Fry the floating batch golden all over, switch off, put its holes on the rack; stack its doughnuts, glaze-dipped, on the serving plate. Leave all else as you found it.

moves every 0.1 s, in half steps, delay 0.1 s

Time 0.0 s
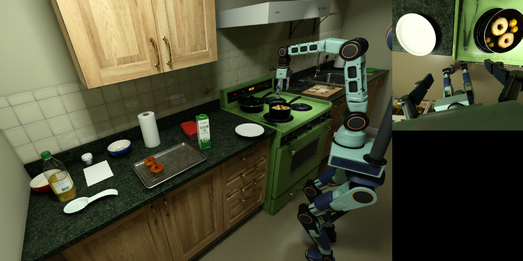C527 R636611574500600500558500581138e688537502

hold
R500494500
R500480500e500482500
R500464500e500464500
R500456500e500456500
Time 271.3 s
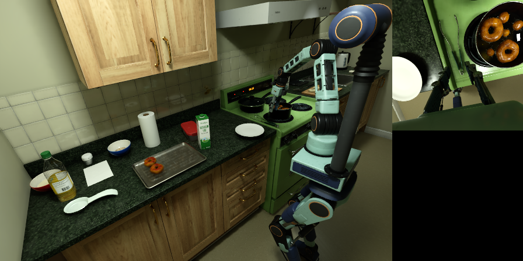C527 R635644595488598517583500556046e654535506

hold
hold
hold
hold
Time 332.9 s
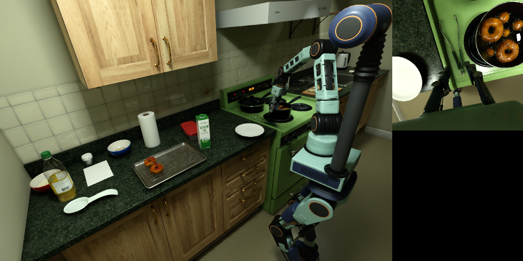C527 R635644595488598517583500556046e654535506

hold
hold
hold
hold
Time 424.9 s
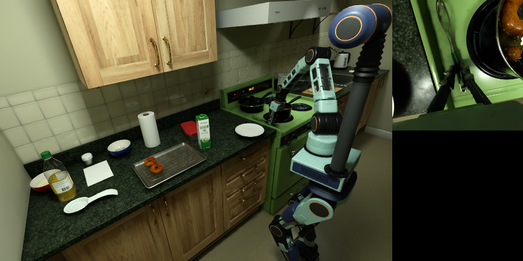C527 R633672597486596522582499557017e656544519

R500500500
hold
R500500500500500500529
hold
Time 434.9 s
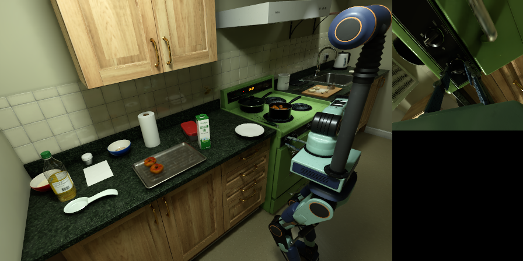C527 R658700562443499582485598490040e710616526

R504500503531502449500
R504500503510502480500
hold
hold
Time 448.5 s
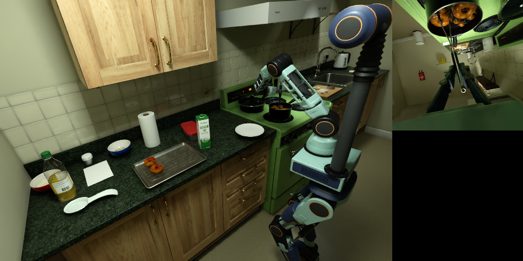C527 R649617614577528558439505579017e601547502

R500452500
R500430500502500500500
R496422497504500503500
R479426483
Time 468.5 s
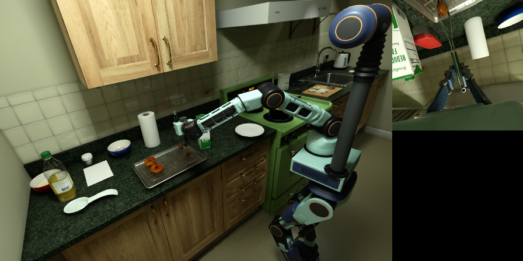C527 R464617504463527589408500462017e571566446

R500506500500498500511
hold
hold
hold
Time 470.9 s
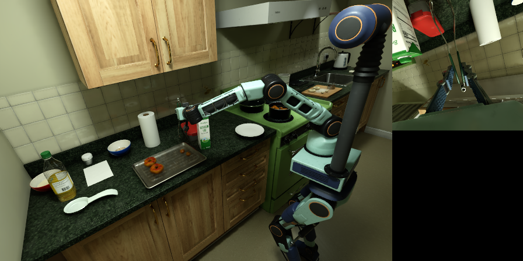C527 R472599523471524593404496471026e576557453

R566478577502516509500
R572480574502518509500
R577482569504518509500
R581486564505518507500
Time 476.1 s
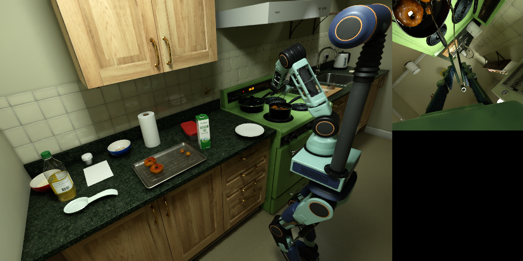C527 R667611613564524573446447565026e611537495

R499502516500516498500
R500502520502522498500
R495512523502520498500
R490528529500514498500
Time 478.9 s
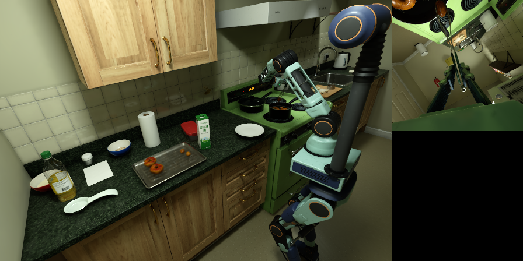C527 R663600624580526554452474584018e609545507

R484474529482498488500
R490486516491498494500
hold
R500498500
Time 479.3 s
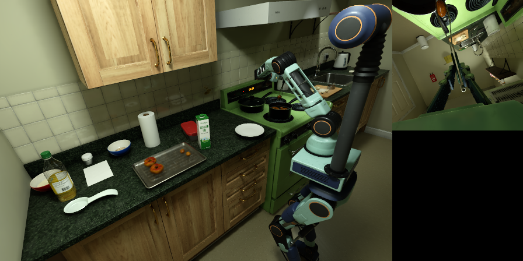C527 R661596628581527551451484586018e610547510

hold
R496500497
R481500486500496498500
R461498471500492498500
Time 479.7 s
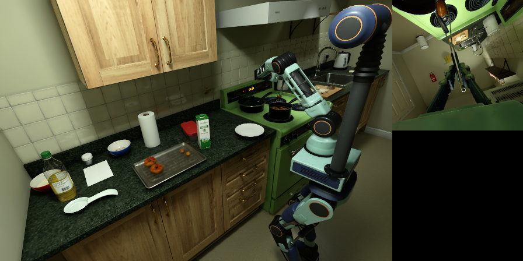C527 R659597627581527553450484585018e609546508

R438496452500488498500
R425498439500486498500
R420500434500484500500
R420502432500484500500
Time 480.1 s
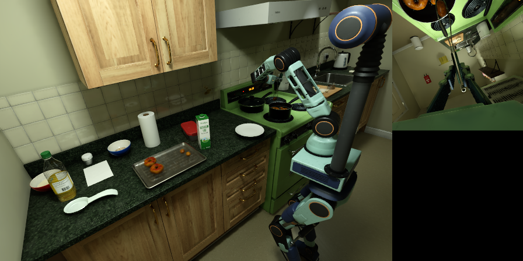C527 R644596615575526562440485579018e608539495

R423502429500482498500
R423502429500482498500
R423502429500482498500
R423502429498482498500
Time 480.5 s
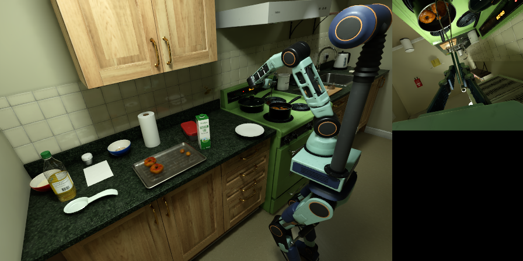C527 R627597599565524572429485569018e612532481

R426502425498482498500
R426502425500482498500
R426504425500482498500
R425504427499480496500
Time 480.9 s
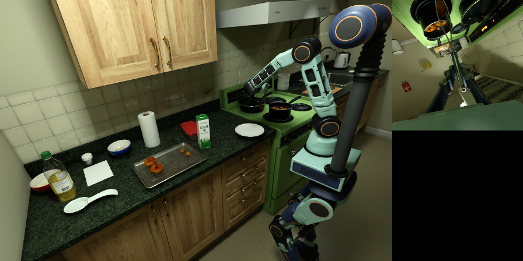C527 R610597582554523581420486558018e618528472

R426504425499480496500
R426504425500480498500
R425504427500480498500
R423504427499480496500
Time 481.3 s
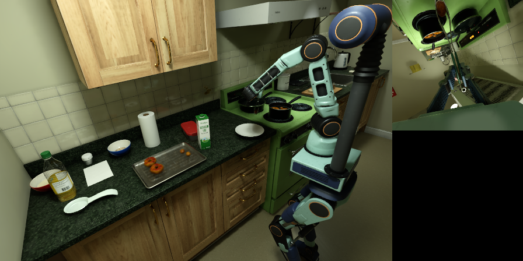C527 R594598566541522589411488544018e622526467

R424506425499480496500
R423506427498480498500
R423504429498480498500
R423504429501480496500
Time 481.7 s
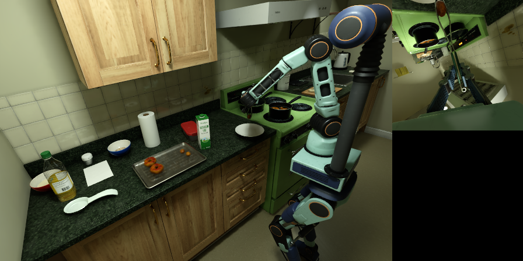C527 R578599549527522594405491530018e622526463

R421506430501478496500
R420506432498478498500e481506476
R420504434498480498500
R418506434498480498500
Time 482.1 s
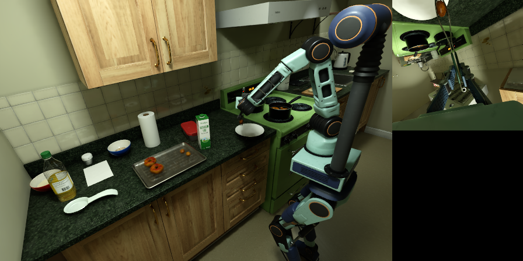C527 R560600534512522597401493514018e617527458

R415506437498480498500
R415504439498480498500
R414504441500480498500
R412506443501480496500
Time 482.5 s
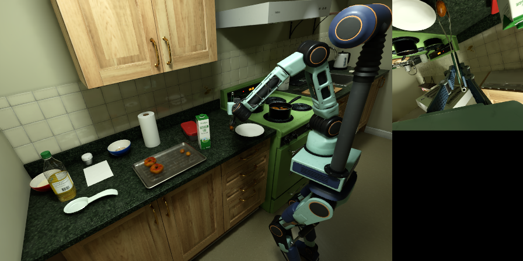C527 R541601520499522597400495500018e611530454

R409506444499480496500
R409504448498480498500
R406502452498482500500
R404504453498482498500
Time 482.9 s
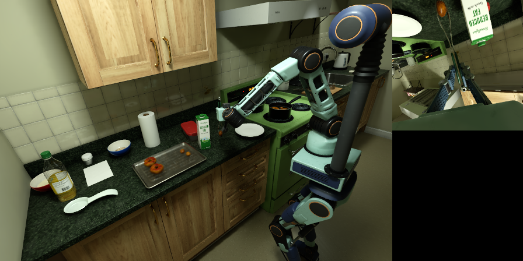C527 R521603508486524596401497486018e602535450

R403504455500482498500
R400504459500482500500
R401504463498484498500
R399502465498484498500
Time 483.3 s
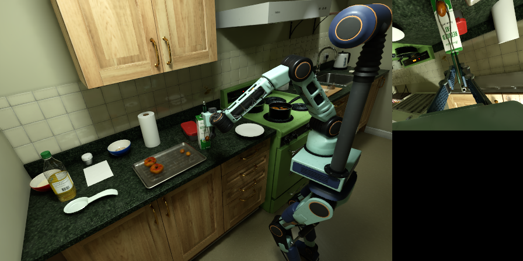C527 R500604499475525594403499475018e592542446

R399502467498484500500
R398502471498484500500
R395502476500486500500
R398502481500488500500
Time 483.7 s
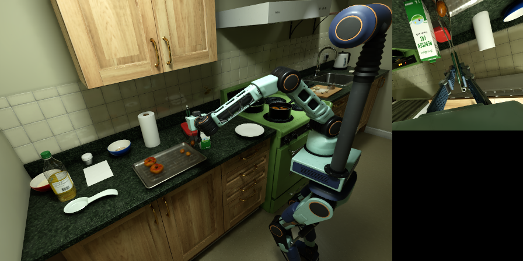C527 R477604492466526590406500465018e581553444

R410516483500488500500
R431530490500490500500
R460540496
R486544499
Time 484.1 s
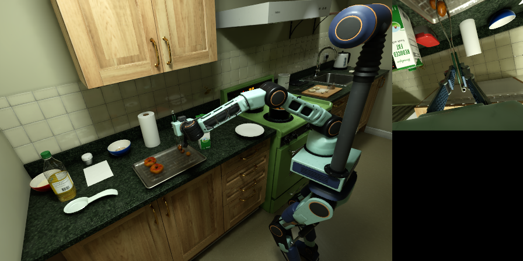C527 R462610489462527588408501460018e572566444

R500544500
R502538500
R500524500500498500500
R500508500500500500510
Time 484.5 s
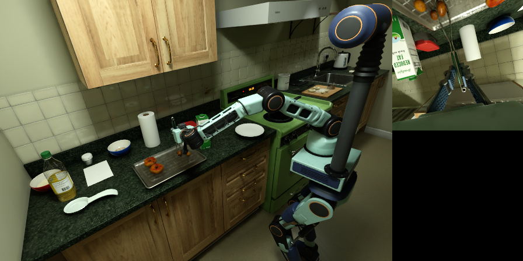C527 R462618489461527588409500459018e570569443

hold
hold
hold
R500496500
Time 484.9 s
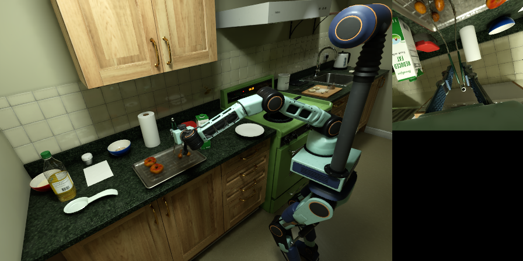C527 R462618489461527588409500460028e570569443

R500484500
R500468500
R502454502
R502448502
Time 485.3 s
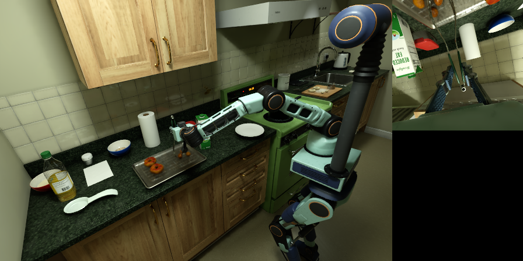C527 R462612489461527588409500460028e572567443

R500454500
R500466498
R498482500
hold
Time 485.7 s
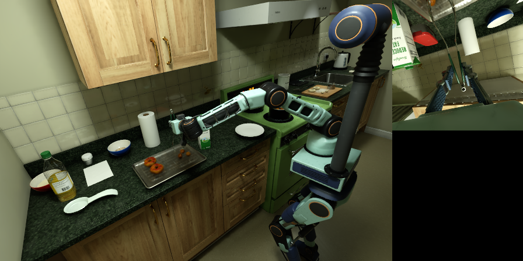C527 R462604489461527588409500460028e573564444

R500500500
hold
hold
hold
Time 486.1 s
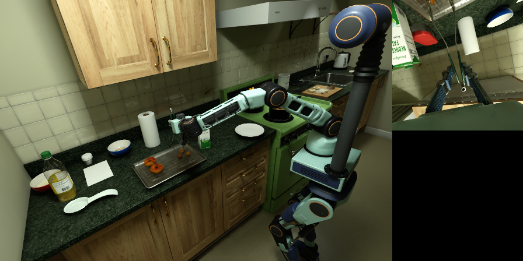C527 R462604489461527588409500460028e573564444

hold
R525500505500502500495
R553498511500506500500
R580494517500510502500
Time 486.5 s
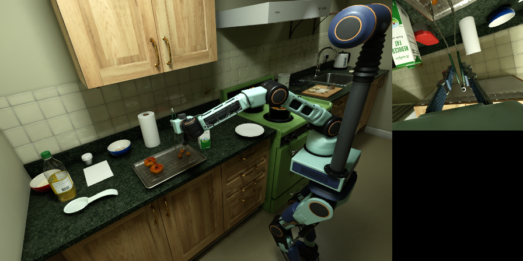C527 R467604490463527589408500461024e576560444

R596496520500514500500
R603496524500516500500
R603498528498516500500
R602498531498516500500
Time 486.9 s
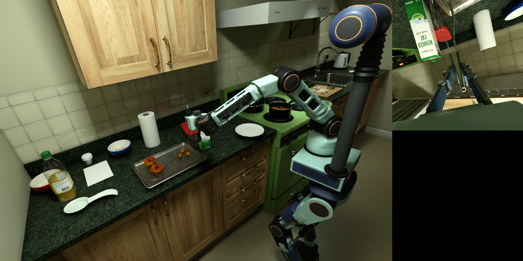C527 R489603495471527592405499470024e587547445

R603496536500518500500
R600496539500518498500
R599498543498520498500
R596498547498520498500
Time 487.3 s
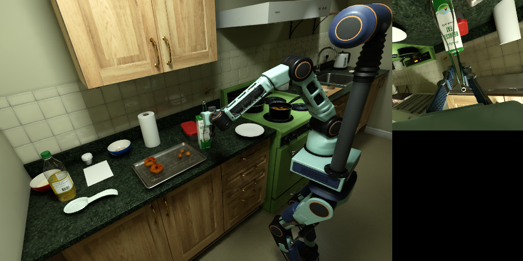C527 R511603504482527595402499482024e598538448

R596498549498520498500
R594498550498520500500
R593498554498520500500
R588498557500518498500
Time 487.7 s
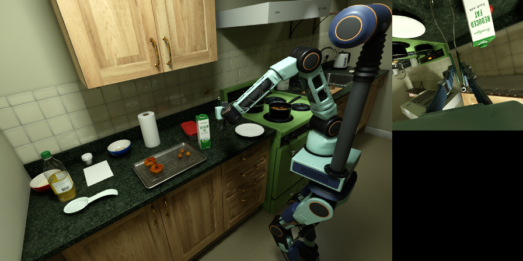C527 R531602515495528596400500495024e607532453

R587500561500518498500
R585500563498518498500
R586498567498520498500
R584498569498518498500
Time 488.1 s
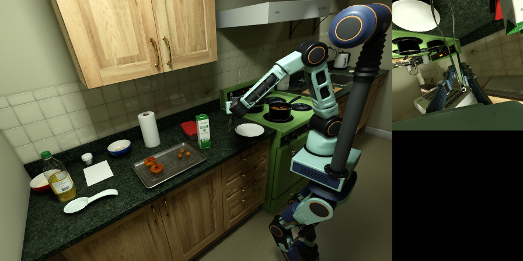C527 R550602529508529595400501508024e614529457

R582498568500518500500
R579498570500518500500
R577498571498518498500
R579498572498516498500
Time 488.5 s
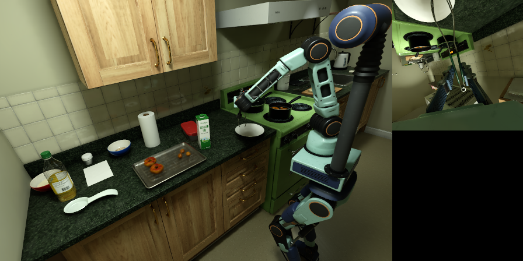C527 R568602545521529593402502521024e619527462

R579496574500516500500
R579496574500516500500
R575498573500514498500
R577498571502514498500
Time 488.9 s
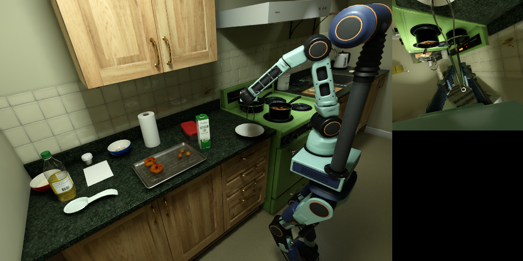C527 R585602562532529590405503533024e623526466

R577496571502514500500
R577496571502512500500e501502513
R577494571502512500500e500502512
R577494569502512500500e498502518
